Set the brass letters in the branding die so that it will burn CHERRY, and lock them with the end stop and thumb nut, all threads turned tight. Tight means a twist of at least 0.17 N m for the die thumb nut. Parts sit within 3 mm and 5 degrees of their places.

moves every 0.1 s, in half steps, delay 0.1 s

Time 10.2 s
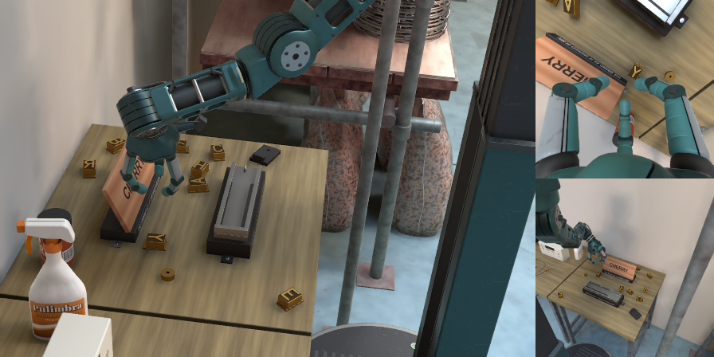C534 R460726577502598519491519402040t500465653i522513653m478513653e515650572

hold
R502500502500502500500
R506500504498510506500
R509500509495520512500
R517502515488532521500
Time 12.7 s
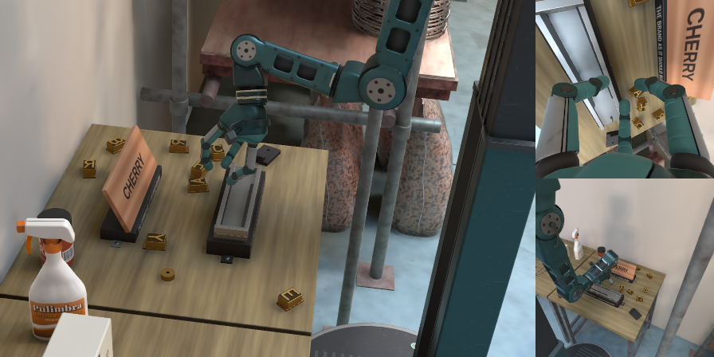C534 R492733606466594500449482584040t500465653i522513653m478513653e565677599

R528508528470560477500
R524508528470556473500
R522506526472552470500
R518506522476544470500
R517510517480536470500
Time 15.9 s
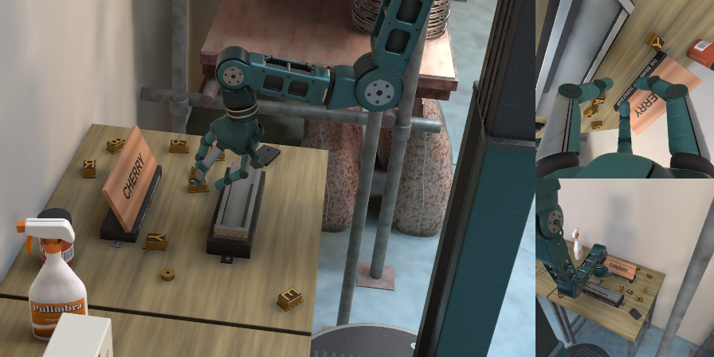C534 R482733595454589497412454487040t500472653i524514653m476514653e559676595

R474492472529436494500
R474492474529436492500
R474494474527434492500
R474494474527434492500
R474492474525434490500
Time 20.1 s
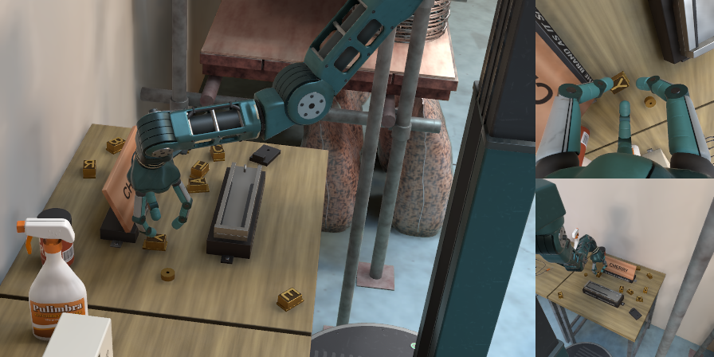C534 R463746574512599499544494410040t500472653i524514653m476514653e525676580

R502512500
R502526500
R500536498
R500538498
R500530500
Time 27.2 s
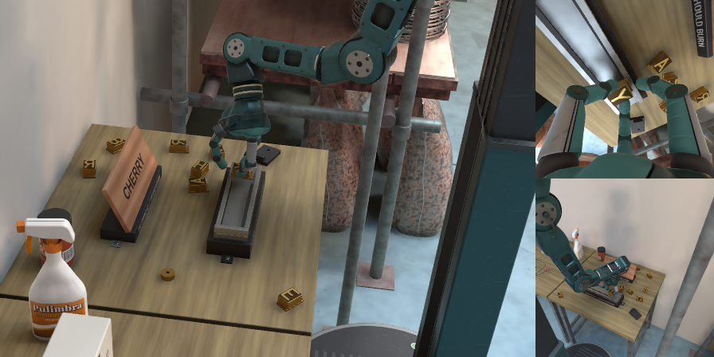C534 R498741618488599501460494592031t500479653i524514653m480511654e556667604

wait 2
R502500498502498500500
R504502496
R504508496500498500500
R502510498500498500500
R500512498
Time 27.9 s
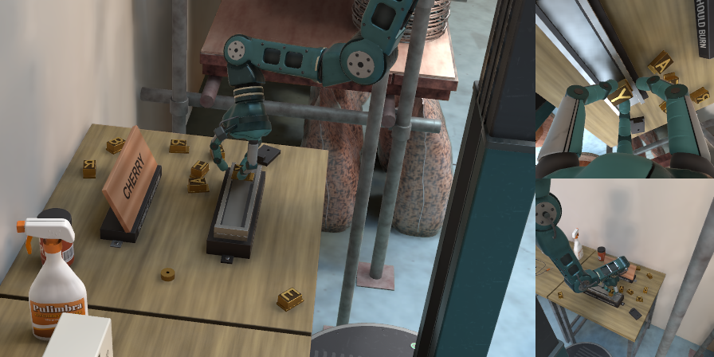C534 R499742617488599502459493591031t500479653i524514653m480511654e556667604

R500510496
R499506488
R498500478
R497498470
R495498465
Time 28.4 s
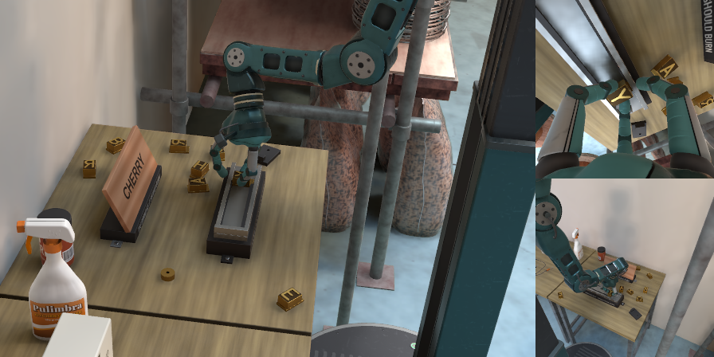C534 R499744614488599502459493591031t500479653i524514653m480511654e557667603

R495498465
R497498466
R496498472
R498498480
R499498490
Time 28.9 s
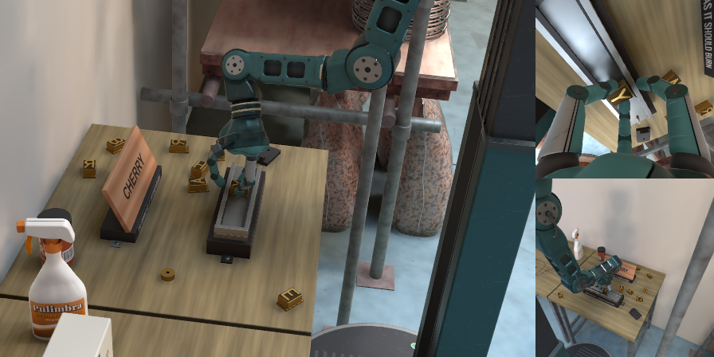C534 R498744605488599502459493591031t500479653i524514653m480511654e558668601

hold
hold
hold
R500500500t500501500m501499500
Rt500499500m501500500
Ri501501500m499500500
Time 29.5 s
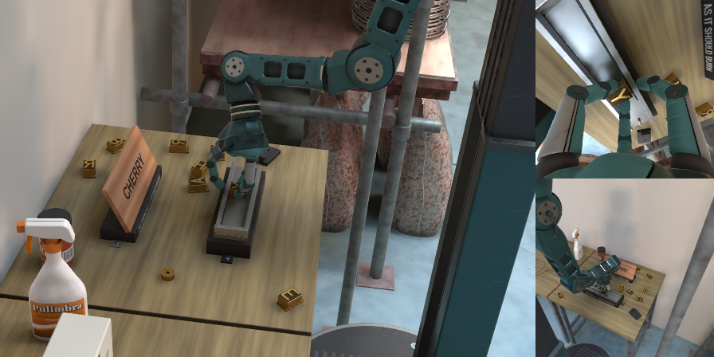C534 R498744605488599502459493591033t500478653i524514653m479512654e558668600

Rt500499499i502501500m499500499
Rt500499499i503502500m499501499
Rt500498499i503502500m498501499
Rt500490500i507504500m492505499
Rt500489500i507504500m492505499
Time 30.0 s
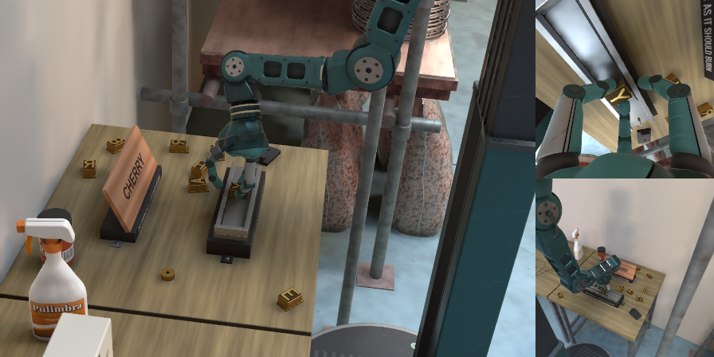C534 R498744605488599502459493591040t500474653i528516653m476514653e558668600

Rt500492500i505503500
Ri501500500m497502500
Ri498499500
Ri497498500
R500494500
R500486502m501500500
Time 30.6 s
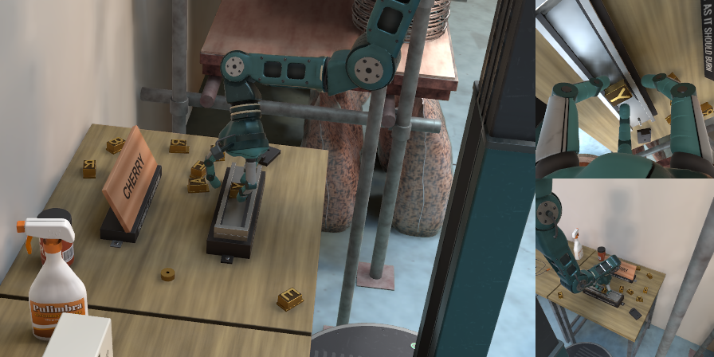C534 R498744605488599502459493591053t500466653i531518653m470517653e558668600

R495468510502506502500
R490446519501514506500
R483426533503522512500
R478418546502530518500
R471424558500540522500
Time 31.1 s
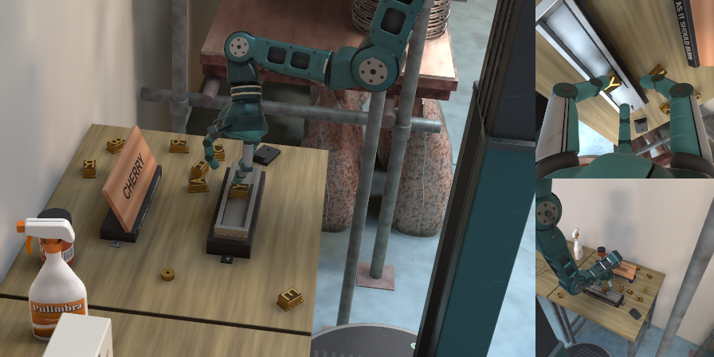C534 R495730610482598505470489595052t500466653i530517653m470517653e562669600

R464440569498548522500
R457456579496554518500
R450468588495558514500
R448468590493558509500
R453460586493556507500
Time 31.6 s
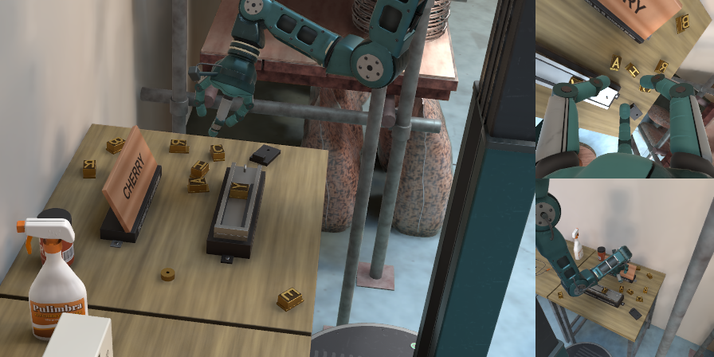C534 R484717630471595514519491598052t500466653i530517653m470517653e558667606

R455450583493556507500
R455442581493554507500
R455438579496554502500
R458440575503552492500
R458446567507550487500
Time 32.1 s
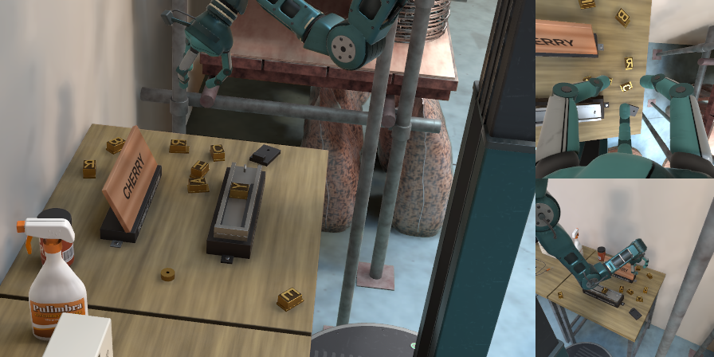C534 R472702653477595523564497576052t500466653i530517653m470517653e546662616

R461452561511546483500
R470460548513538483500
R479472532511526489500
R489484517506514497500
hold
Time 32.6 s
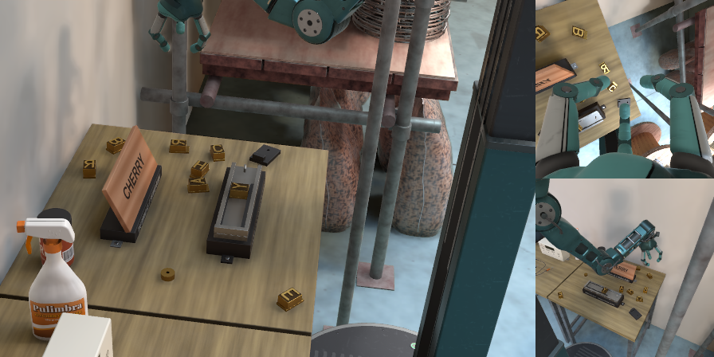C534 R464692666499594535585482550052t500466653i530517653m470517653e533655621

hold
hold
hold
R500502500
R500510500e500510500
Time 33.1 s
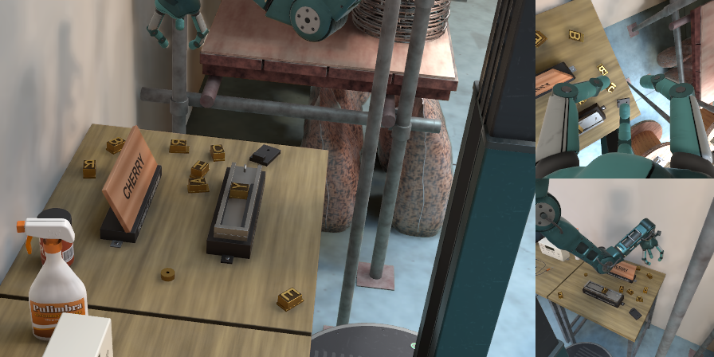C534 R464692666499593536585482549052t500466653i530517653m470517653e533655621

R500522500e498522500
R500532500e498532500
R500540500e500538500
R500550500e502542498
R500550500e500542498
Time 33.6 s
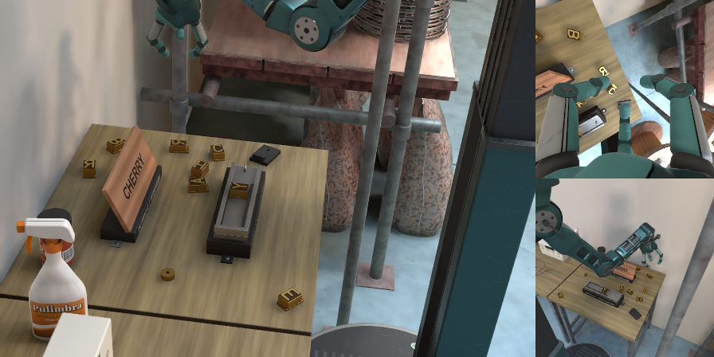C534 R464700666499593536585482549052t500466653i530517653m470517653e533664621

R500542500e500540500
R500540500e500540500
R500540500e500540500
R500540500e498540500
R500540500e500540500
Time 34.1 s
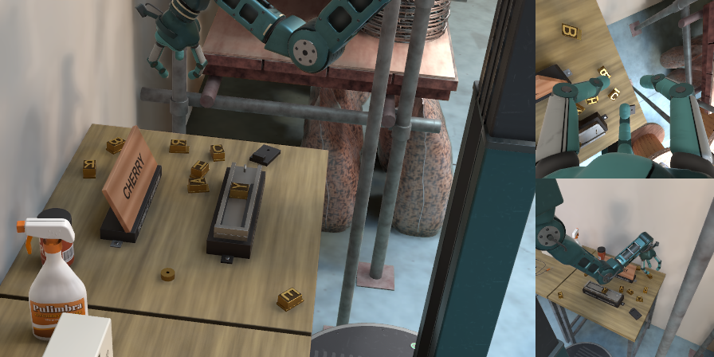C534 R464712666499593536585482549052t500466653i530517653m470517653e533674621

R500538500e500540500
R502540498e500542500
R500538500e498542500
R500540500e498542500
R500540500e498540500
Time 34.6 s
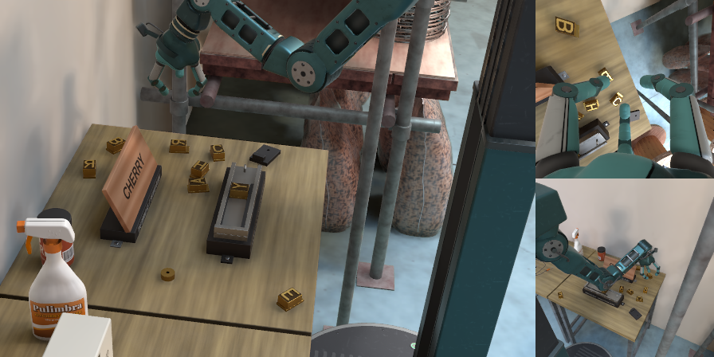C534 R464723666499593536585482549052t500466653i530517653m470517653e533685621

R500540500e500540500
R500542500e500540500
R500540500e498540500
R500540500e498540500
R500540500e498540500
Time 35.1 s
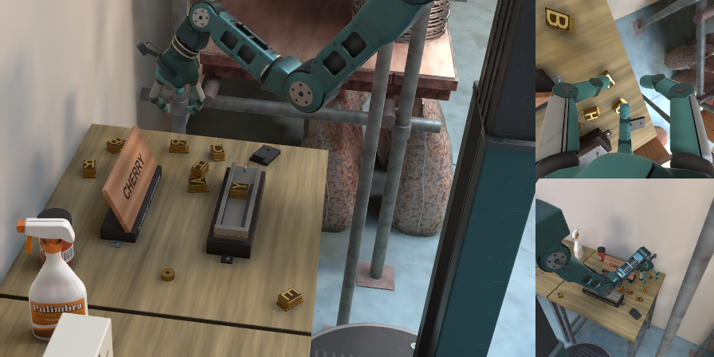C534 R464734666499593536585482549052t500466653i530517653m470517653e533696621

R500538500e498540500
R500532500e498540500
R500520500e496532502
R500510500
R500502500
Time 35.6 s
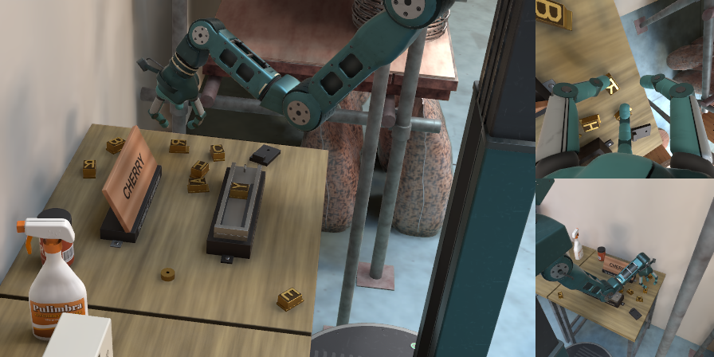C534 R464742666499593536585482549052t500466653i530517653m470517653e533705621

hold
hold
hold
R500506500500502498500
R500512500
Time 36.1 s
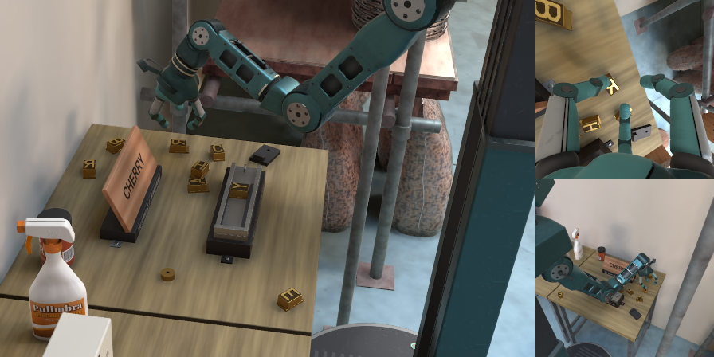C534 R464742666499593536585482549052t500466653i530517653m470517653e533705621

R500514498
R500516498
R500512500
R500508500
R500504500
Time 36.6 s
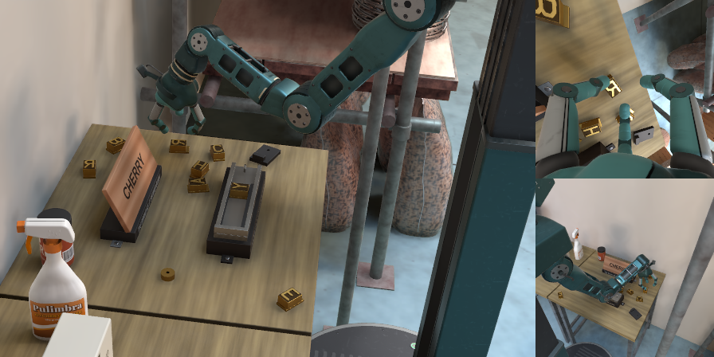C534 R464745666500593536586481548052t500466653i530517653m470517653e533705621

hold
R500502500
hold
hold
hold
R502512500
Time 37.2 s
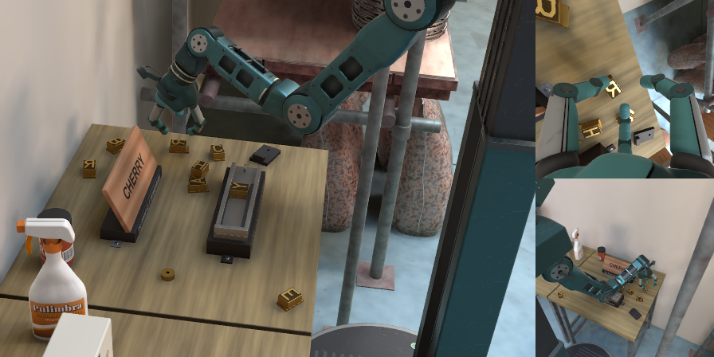C534 R464746666500593536586482548052t500466653i530517653m470517653e533705620

R502524498500502502500
R502534498
R500536500
R500528500
R500518500
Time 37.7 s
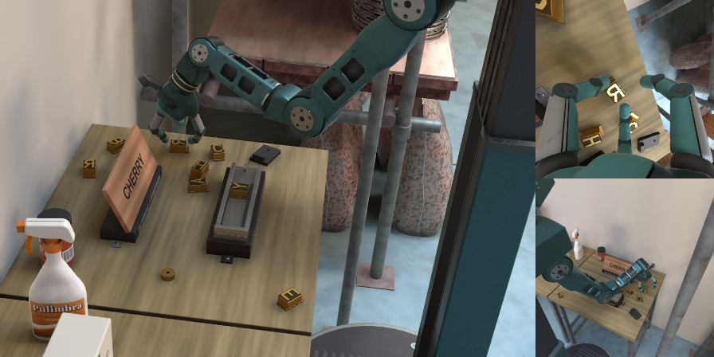C534 R464753666500593536586482547052t500466653i530517653m470517653e535706619

hold
hold
hold
Rt500509500m508496500
hold
Rt500507500
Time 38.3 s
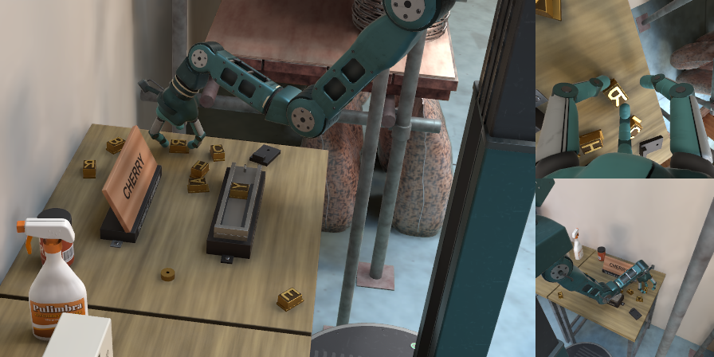C534 R464754666499593536586482548047t500470653i530517653m473515653e535707619

Rt500505499m505497499
Rt500507499m508495498
Rt500509498m511494497
Rt500510497m513492495
Rt500511495m516491493
Rt500512494m517490492
hold
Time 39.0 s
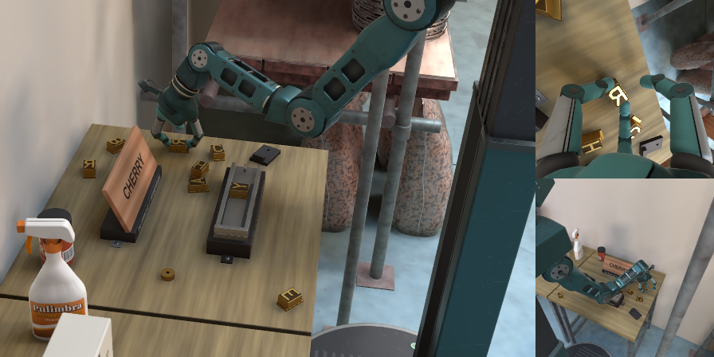C534 R464754666499593536586482548043t500473653i530517653m476514653e535707619

hold
hold
R502488498500500502500
R507474493498500504500
R515450483495498512500
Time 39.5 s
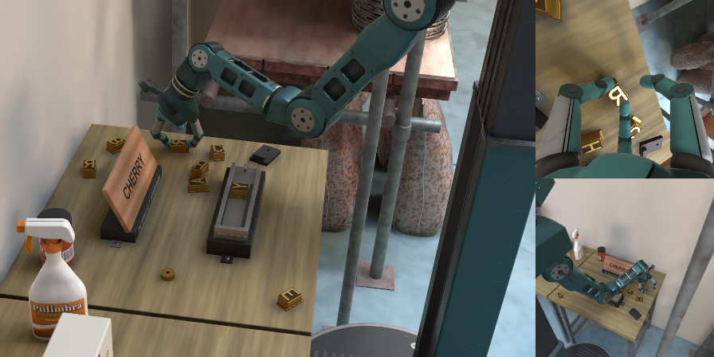C534 R464753666499593536586483548043t500473652i530517653m476514653e536707619

R527430470490498519500
R540418457486500527500
R549422448484500529500
R558442435486500523500
R565466423489502515500
